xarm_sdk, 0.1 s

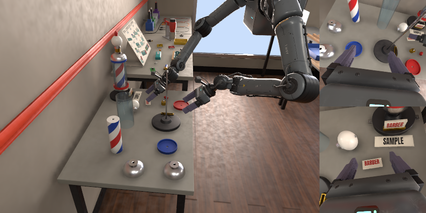R 616 -74 52, 71 13 -70, 18 -98 0, 94. L 374 250 199, 77 0 -64, 0 -100 0, 94. Base. Camera 402 1251 822, 9 -84 -54, -99 -11 0
right.set_servo_cartesian([615.5, -74.3, 51.7, 179.9, -45.9, 10.2])
right.set_gripper_position(850)
left.set_servo_cartesian([373.9, 249.8, 199.5, -180.0, -50.1, -0.2])
left.set_gripper_position(850)
base.move(0.0, 0.0, 0.0)

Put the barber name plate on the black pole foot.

right.set_servo_cartesian([614.5, -69.5, 43.7, 180.0, -45.9, 10.1])
left.set_servo_cartesian([373.9, 249.9, 199.4, -180.0, -50.1, -0.2])
